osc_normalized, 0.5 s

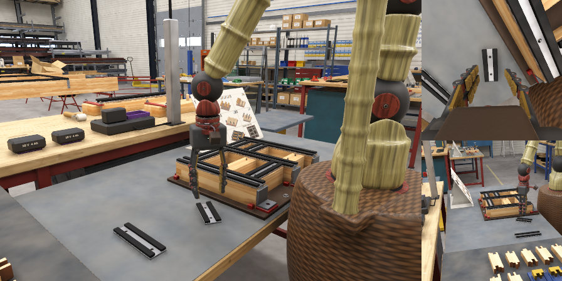R 325 267 83, 0 -1 -100, -35 -94 1, 63. Base. Camera -300 708 436, 78 -56 -27, -58 -81 0

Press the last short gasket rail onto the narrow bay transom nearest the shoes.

[-0.005, 0.011, -0.098, 0.000, 0.001, 0.009, 0.04, 0.000, 0.000, 0.000]
